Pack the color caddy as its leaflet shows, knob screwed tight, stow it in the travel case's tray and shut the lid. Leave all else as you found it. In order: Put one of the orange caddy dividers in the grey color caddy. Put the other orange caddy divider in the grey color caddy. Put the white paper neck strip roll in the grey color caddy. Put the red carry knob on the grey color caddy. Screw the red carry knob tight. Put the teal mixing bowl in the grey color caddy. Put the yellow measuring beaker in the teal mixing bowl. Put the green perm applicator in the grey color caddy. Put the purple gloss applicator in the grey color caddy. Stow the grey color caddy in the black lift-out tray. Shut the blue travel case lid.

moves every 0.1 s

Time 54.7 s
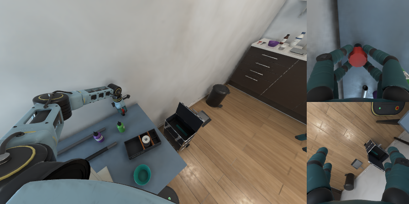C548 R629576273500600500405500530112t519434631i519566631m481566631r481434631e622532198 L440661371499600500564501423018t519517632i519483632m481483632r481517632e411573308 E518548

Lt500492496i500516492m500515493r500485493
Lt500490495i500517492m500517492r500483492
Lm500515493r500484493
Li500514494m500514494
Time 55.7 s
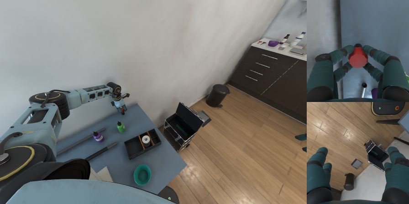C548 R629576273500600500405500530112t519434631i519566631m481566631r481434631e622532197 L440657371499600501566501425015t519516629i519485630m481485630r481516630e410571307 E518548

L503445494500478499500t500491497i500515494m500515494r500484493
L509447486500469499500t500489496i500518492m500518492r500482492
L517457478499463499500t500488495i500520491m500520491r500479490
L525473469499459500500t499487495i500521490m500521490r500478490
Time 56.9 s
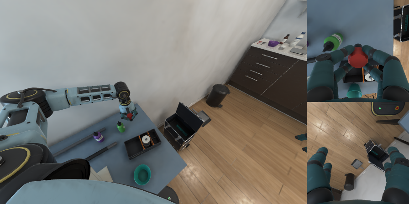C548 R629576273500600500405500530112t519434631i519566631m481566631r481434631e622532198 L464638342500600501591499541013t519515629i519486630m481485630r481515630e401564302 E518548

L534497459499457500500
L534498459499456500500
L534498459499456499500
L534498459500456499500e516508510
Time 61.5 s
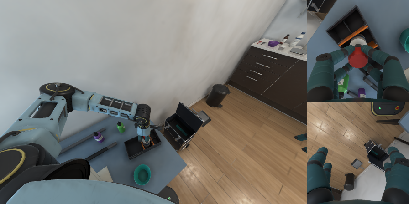C548 R629576273500600500405500530112t519434631i519566631m481566631r481434631e622532198 L490645314500600501476501403010t520513628i519487629m481487629r481514629e417566313 E518548

L499502498500575500500
L499502498499575500500
L499502498499575500500
L499502498499568500500
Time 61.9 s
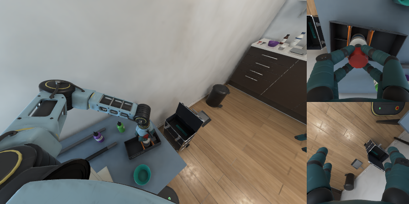C548 R629576273500600500405500530112t519434631i519566631m481566631r481434631e622532198 L490645314500600501413500451010t520513628i519487629m481487629r481514629e418564314 E518548

L499502498500548500500
hold
hold
hold
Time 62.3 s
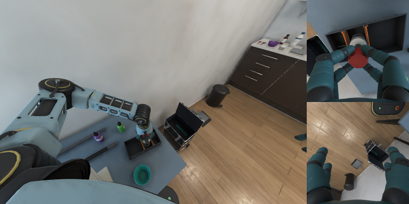C548 R629576273500600500405500530112t519434631i519566631m481566631r481434631e622532198 L490645314500600501402501480010t520513628i519487629m481487629r481514629e418562314 E518548

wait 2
Lt499476486i500538471m500537472r500461471
Lt499486493i500527484m500526485r500472484
Lt499501500i500504497m500504498r500495497
Lt499510503i500490502m500490502r500509502
Lt499511503i500488502m500488502r500510502
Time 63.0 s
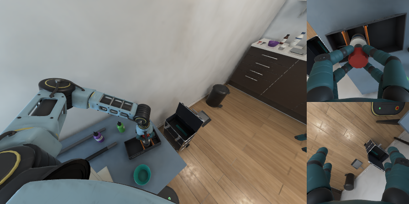C548 R629576273500600500405500530112t519434631i519566631m481566631r481434631e622532198 L490645314500600501402500480018t520518630i519484630m481483630r481518630e418562314 E518548

Lt499511503i500488502m500488502r500510502
Lt499506501r500508501
Lt499501500i500498500m500498500r500502500
L499499499500498500500i500501500m500501500r500499500
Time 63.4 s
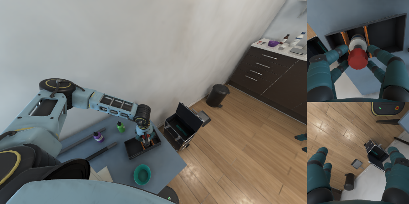C548 R629576273500600500405500530112t519434631i519566631m481566631r481434631e622532198 L490646314500600501402500480035t519526631i519474631m481474631r481526631e418563314 E518548

L499498499500491500500t500498500
L499497499500479500500t500499500
L499497499500462500500
L499498499500446500500
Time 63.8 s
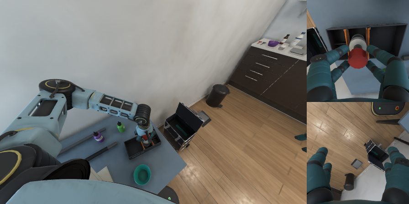C548 R629576273500600500405500530112t519434631i519566631m481566631r481434631e622532198 L490645314500600500410500456032t519524631i519476631m481476631r481524631e418563314 E518548

L499499500500436499500
L499500500500432499500
L499500500500430499500
L499500499500430500500
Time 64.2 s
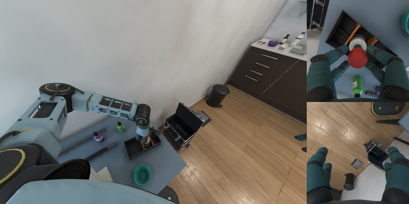C548 R629576273500600500405500530112t519434631i519566631m481566631r481434631e622532198 L490645314500600500454500411032t519524631i519476631m481476631r481524631e417566313 E518548

L499500499500430500500
L499500499500430500500
L498500499500429499500
L499499499500429499500
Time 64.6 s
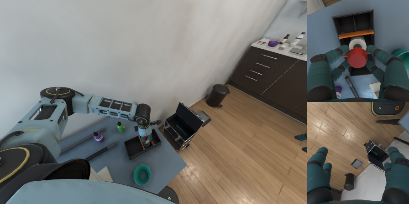C548 R629576273500600500405500530112t519434631i519566631m481566631r481434631e622532198 L490645314500600500529500404032t519524631i519476631m481476631r481524631e416569312 E518548

L499500499500429499500
L499500499500430500500
L499500500500430500500
L499500500500430500500
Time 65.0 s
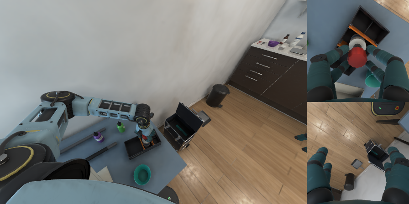C548 R629576273500600500405500530112t519434631i519566631m481566631r481434631e622532198 L490645314500600500592500460032t519524631i519476631m481476631r481524631e415573310 E518548

L499500499500429500500
L499500499500429500500
L499500499500429500500
L499500499500430500500
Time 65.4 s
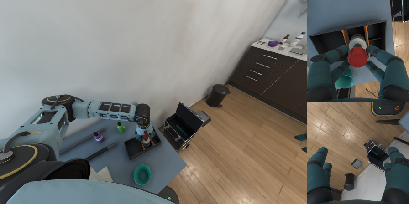C548 R629576273500600500405500530112t519434631i519566631m481566631r481434631e622532198 L490645314500600500596500527032t519524631i519476631m481476631r481524631e414576309 E518548

L499500499500430500500
L499500499500430500500
L499500499500430500500
L499500499500429500500
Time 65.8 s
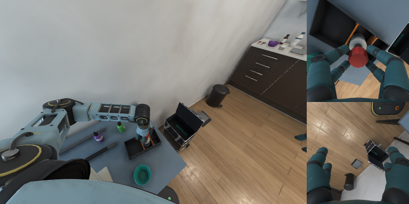C548 R629576273500600500405500530112t519434631i519566631m481566631r481434631e622532198 L490645314500600500542500591032t519524631i519476631m481476631r481524631e414580307 E518548

L499499500500429500500
L499499500500429500500
L499500500500430500500
L499500499500436500500t500494500i500505500m500505500r500495500
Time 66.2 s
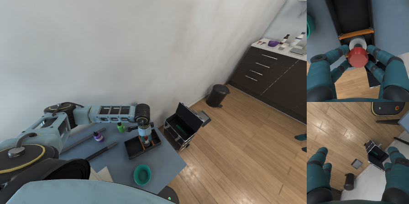C548 R629576273500600500405500530112t519434631i519566631m481566631r481434631e622532198 L490645314500600500467500594032t519524631i519476631m481476631r481524631e414583305 E518548

L499500499500455500500
Lt500494500i500505500m500505500r500495500
Lt500494500i500505500m500505500r500495500
L499500499t500499500i500505500m500505500r500495500
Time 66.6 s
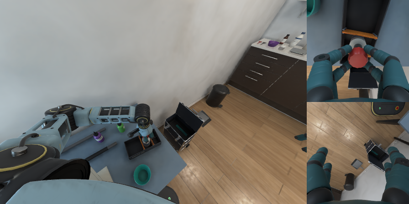C548 R629576273500600500405500530112t519434631i519566631m481566631r481434631e622532198 L490645314500600500441500581021t519519632i519481631m481481631r481519631e414585303 E518548

L499501499t500497499i500503499m500503499r500497499
L499502499t500487494i500518492m500518492r500481492
Lt500479490i500528485m500528486r500471485
L499502499i500527486
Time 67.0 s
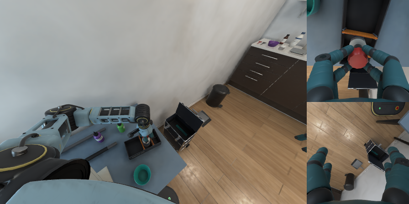C548 R629576273500600500405500530112t519434631i519566631m481566631r481434631e622532198 L490646314500600500441500581013t519515630i519485630m481485630r481515630e414585303 E518548

Lt500481491i500527486m500527486r500472485
Lt499481491i500528485m500528485r500471484
L499502499t499478489i500532480m500532480r500467479
Lt499476487i500536476m500536476r500463475
Lt499474485i500537474m500537474r500462473
L499502499t499475486i500537475
Lr500462473
L499502499500507500500t499475485i500538473m500537473r500461472
L499502499500527500500
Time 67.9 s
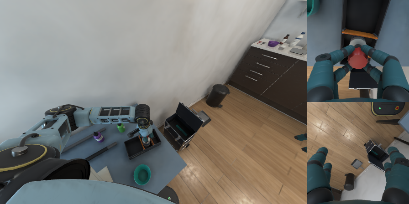C548 R629576273500600500405500530112t519434631i519566631m481566631r481434631e622532198 L490646314500600500444500583010t520513629i519486629m481486629r481514630e414586303 E518548

L499502499500548500500
L499502499500564500500
L499502499500571500500
L499502499500573500500
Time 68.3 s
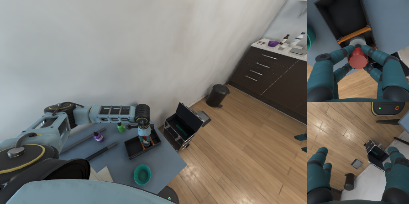C548 R629576273500600500405500530112t519434631i519566631m481566631r481434631e622532198 L490646314500600500505500600010t520513629i519486629m481487629r481514630e414583305 E518548

L499502499500574500500
L499502499501574500500t498475486i500538472m500538473r500460471
L499502499501575500500
L499502499501575500500
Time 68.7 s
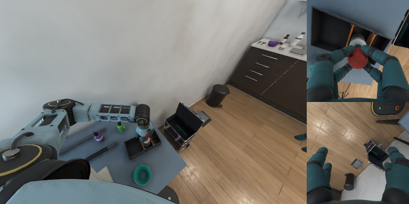C548 R629576273500600500405500530112t519434631i519566631m481566631r481434631e622532198 L490646314500600500576500565010t520513629i519486629m481487629r481514630e414580307 E518548

L499501499500575500500
L499502499500575500500
L500502499500575500500
L499502499501575500500
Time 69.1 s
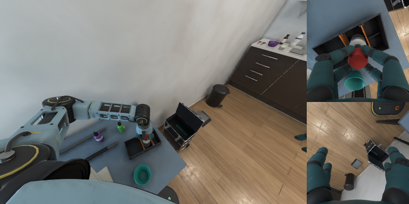C548 R629576273500600500405500530112t519434631i519566631m481566631r481434631e622532198 L490646314500600500600500490010t519513629i519486629m481486629r481514630e415577308 E518548

L500502499501574500500
L499501499500574500500
L499501499500574500500
L499502499500575500500
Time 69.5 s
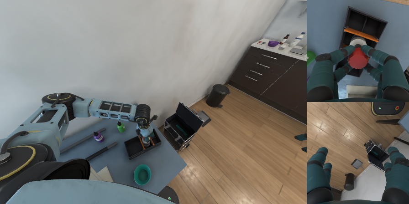C548 R629576273500600500405500530112t519434631i519566631m481566631r481434631e622532198 L490646314500600500562500422010t519513629i519486629m481486629r481514630e415575310 E518548

L499502498500575500500
L499502498500575499500
L499502498500575500500
L499502498500575500500
